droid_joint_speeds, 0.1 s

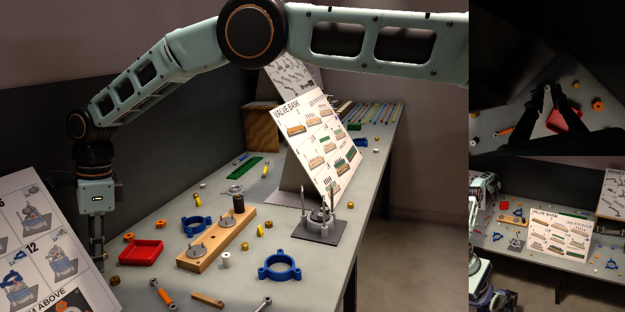R joints -12 70 -4 45 15 57 -55, 731 176 44, 11 18 -98, 86 -52 0, 16. Torso joints 391. Base. Camera 181 474 411, 50 -80 -31, -86 -49 -12

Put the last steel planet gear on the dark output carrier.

[0.06, -0.67, -0.03, 0.85, 0.02, -0.17, 0.07, 1.00, 0.002, 0.000, 0.000, 0.00]
